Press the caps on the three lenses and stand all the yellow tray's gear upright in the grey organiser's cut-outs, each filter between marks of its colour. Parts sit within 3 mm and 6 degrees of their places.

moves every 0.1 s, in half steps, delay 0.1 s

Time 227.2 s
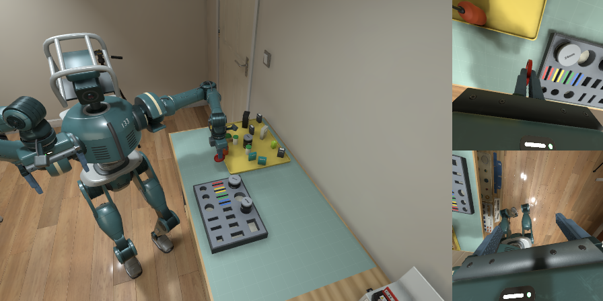C541 R391635370500600500427500432110e319605373 L496712474504600502531501405006e485664544

L493548414e544528420
L495554437499500498500
L499546465
L500536488
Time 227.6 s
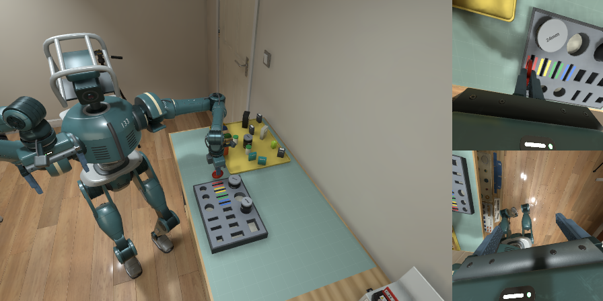C541 R391635370500600500427500432110e319605373 L495722458506600503531501405006e492669531

L500518500
hold
hold
hold
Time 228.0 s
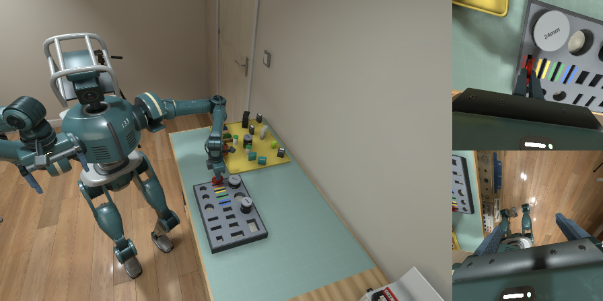C541 R391635370500600500427500432110e319605373 L495726458506600502531501405006e492670531

L502500499
L506500501
L507500503
L504502502
L500504500
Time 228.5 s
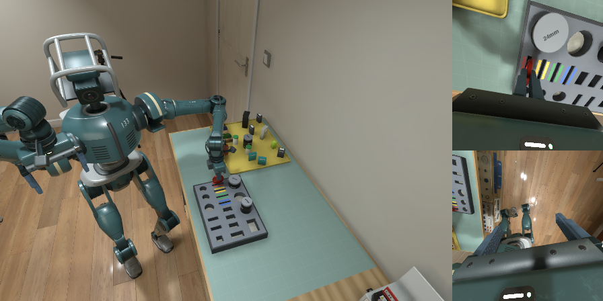C541 R391635370500600500427500432110e319605373 L496726458506600502531500405006e491670531

L500508500
L500510500
L500512500
L500512500
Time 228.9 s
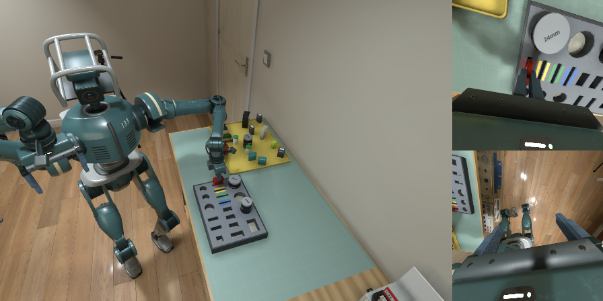C541 R391635370500600500427500432110e319605373 L496728458506600502531500405006e491671531

L500512500
L500512500
L500512500
L500512500
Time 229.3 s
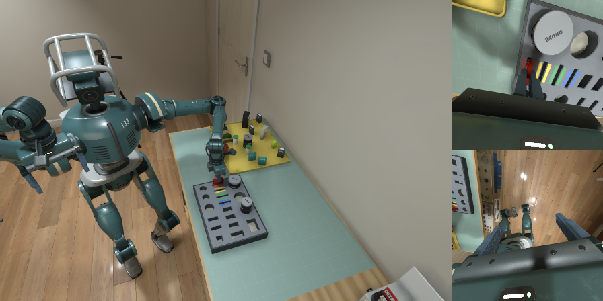C541 R391635370500600500427500432110e319605373 L496730458506600502531500405006e491671531

L500512500
L500512500
L500512500
L500512500
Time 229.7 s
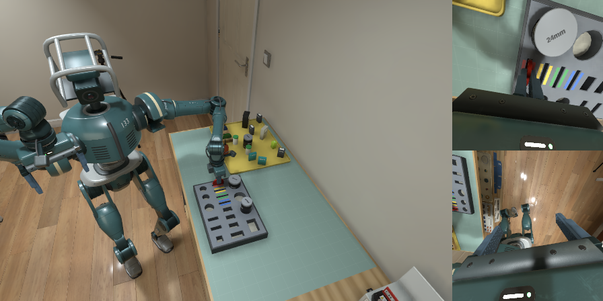C541 R391635370500600500427500432110e319605373 L496733458506600502531500405006e491672531

L500512500499500498500
L503508501
L503504501
hold
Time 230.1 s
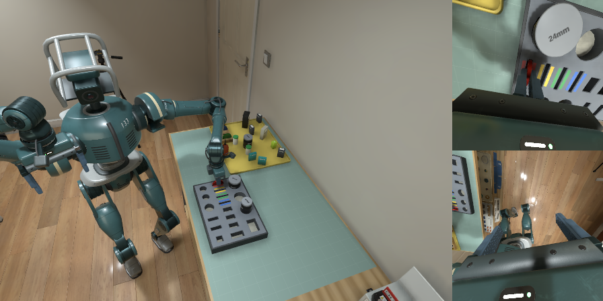C541 R391635370500600500427500432110e319605373 L496735458506600502531500405006e491672531

hold
L500500500500500500500
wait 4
L500500500500500500509
hold
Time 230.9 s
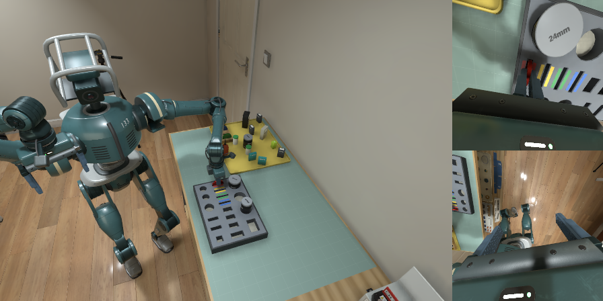C541 R391635370500600500427500432110e319605373 L496735458506600502531500405010e491672531

hold
hold
L501490502
L501474502
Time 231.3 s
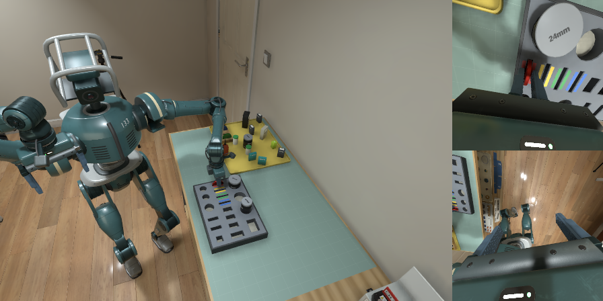C541 R391635370500600500427500432110e319605373 L496734458506600502531500405015e491672531

L503458508
L503450519
L505450544
L508454576499500503500
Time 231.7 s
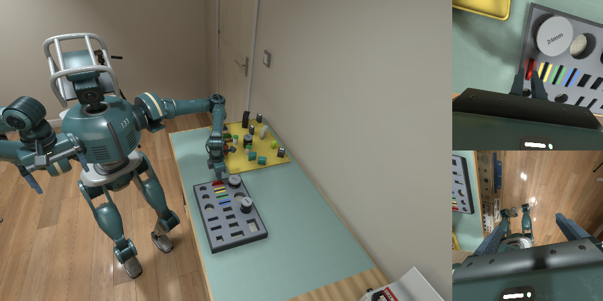C541 R391635370500600500427500432110e319605373 L496725462506600502531500405015e489668536

L509462601
L511468611
L511474614501500502506
L511478614499500503500
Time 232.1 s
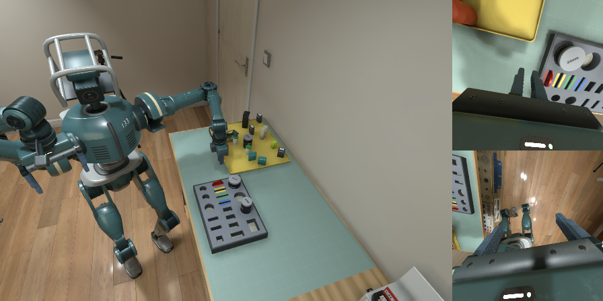C541 R391635370500600500427500432110e319605373 L498718481505600501531500405015e480662551

L511482614e412464570
L512486616
L512490616499500503500
L510492617
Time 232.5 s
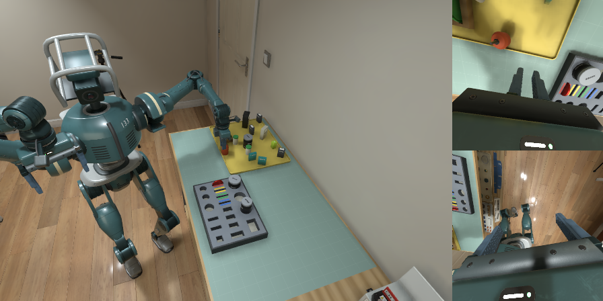C541 R391635370500600500427500432110e319605373 L501714509503600501531500405021e457652569

L511496614501500502500
L512502616501500502500e432488524
L515510616e441496519
L513518615499500503500e452498514
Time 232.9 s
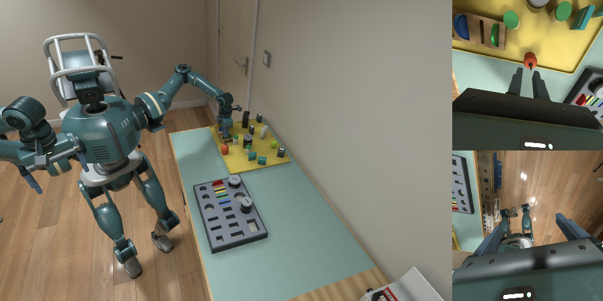C541 R391635370500600500427500432110e319605373 L503715533502600500531500405021e442649575

L510532605e468502509
L509546589
L506552562
L503544534
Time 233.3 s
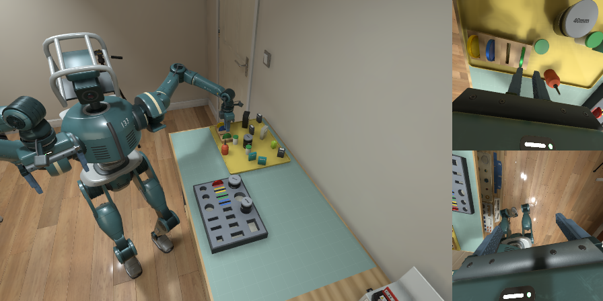C541 R391635370500600500427500432110e319605373 L505723551500600500531500405021e437649576

L500528512
hold
L502502499
hold
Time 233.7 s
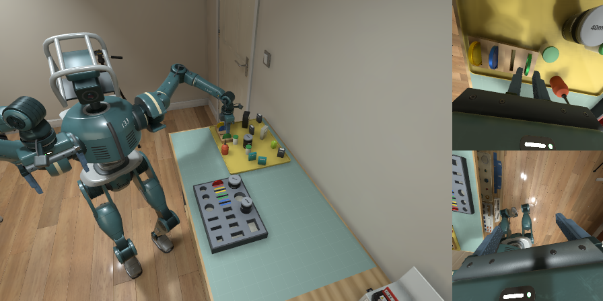C541 R391635370500600500427500432110e319605373 L505727553501600500531500405021e438650576

hold
L500514500
L502528499501498502500
L503538501
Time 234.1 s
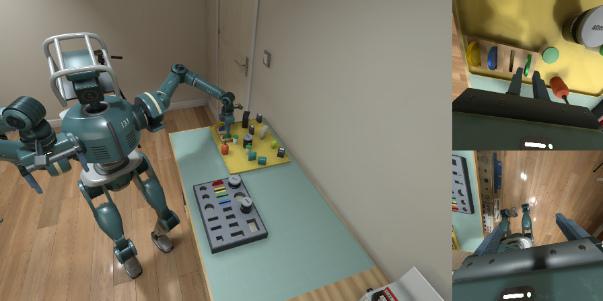C541 R391635370500600500427500432110e319605373 L505729553500600501531500405021e438650576

L501540502
L498532501e503510501
L500518500
L502508499
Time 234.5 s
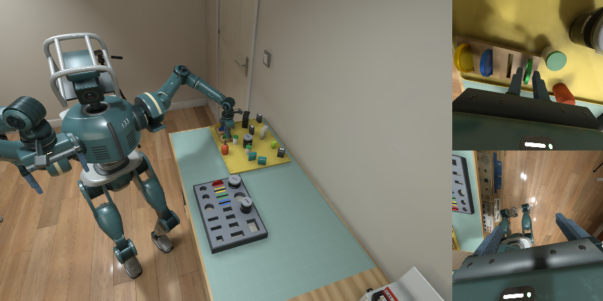C541 R391636370500600500427500432110e319605373 L506736553500600501532501405021e441651576

L500502500
hold
L500498500500500500485
L500500500
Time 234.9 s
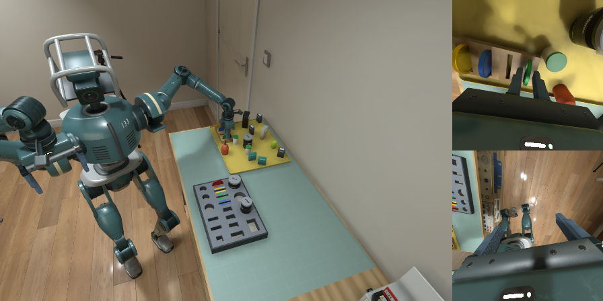C541 R391635370500600500427500432110e319605373 L506736553500600501532501405021e441652576

hold
hold
hold
hold
L500482500
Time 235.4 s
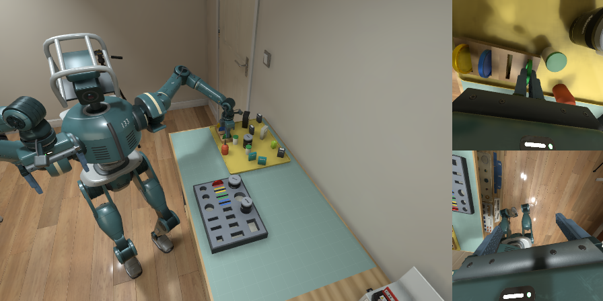C541 R391635370500600500427500432110e319605373 L506736553500600501532501405006e441652576

L500460500
L498430494
L499408484e481486503
L499404458e491490501
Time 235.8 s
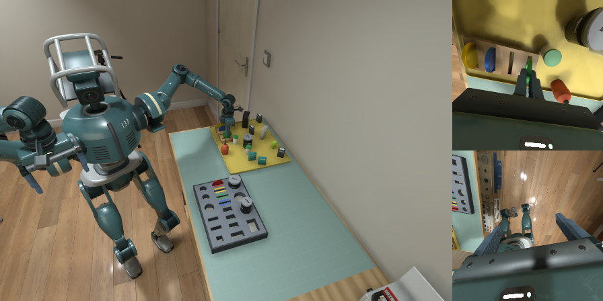C541 R391635370500600500427500432110e319605373 L506726552500600501532501405006e438649576

L498416430499500498500
L498436407
L496454393
L495470387502502499500
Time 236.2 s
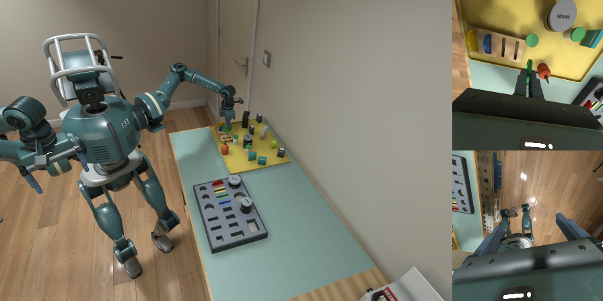C541 R391635370500600500427500432110e319605373 L505710537501600501532500405006e443648575

L495478384e567514479
L495486384e576522473
L497492383499500498500e583528464
L495500384
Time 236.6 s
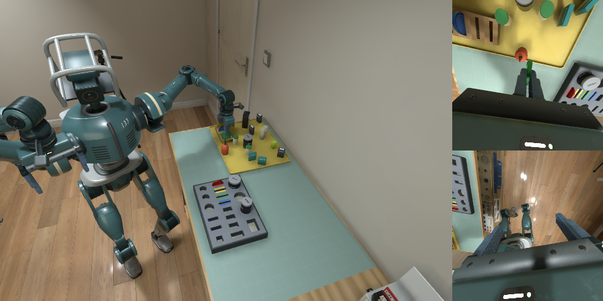C541 R391635370500600500427500432110e319605373 L504705513502600502531501405006e458651569

L495502384
L495506384499500498500
L495510384
L495514384501500497500
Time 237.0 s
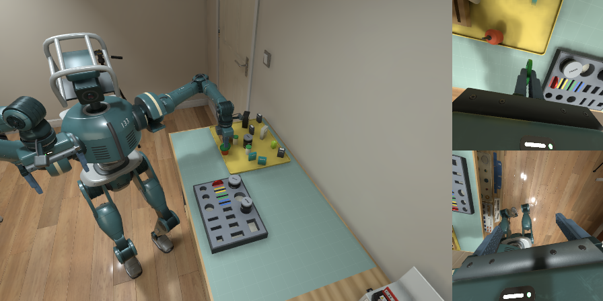C541 R391635370500600500427500432110e319605373 L503706488503600502531500405006e477659555

L495518384
L495522384
L495526387
L495532387501500497500
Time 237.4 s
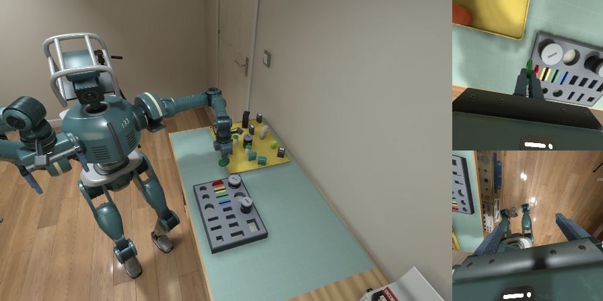C541 R391635370500600500427500432110e319605373 L502710464504600502531501405006e491669533

L495538392
L497548405
L498556426
L499552458
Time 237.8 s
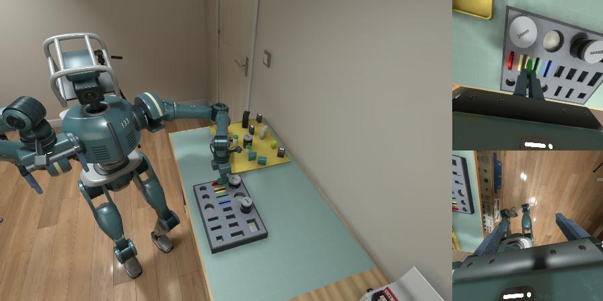C541 R391635369500600500427500432110e319605373 L501719443505600503531501405006e495676514

L499538484499500498500
L502520499
hold
hold
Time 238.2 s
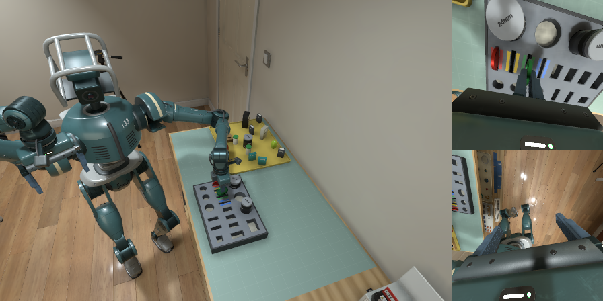C541 R391635370500600500427500432110e319605373 L501726440506600502531500405006e495679512

hold
L500500500
L501504502499500498500
L501510502
L498516501e500498504
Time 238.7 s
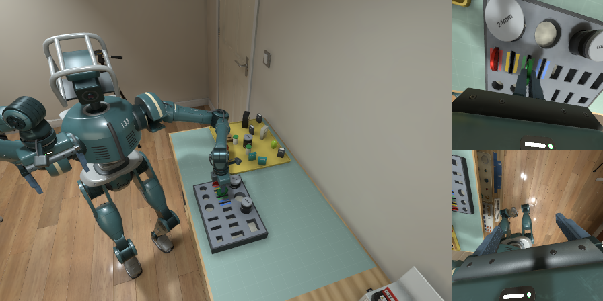C541 R391635370500600500427500432110e319605373 L501727440507600502531500405006e495679513

L500522500
L500526500
L500528500
L500526500
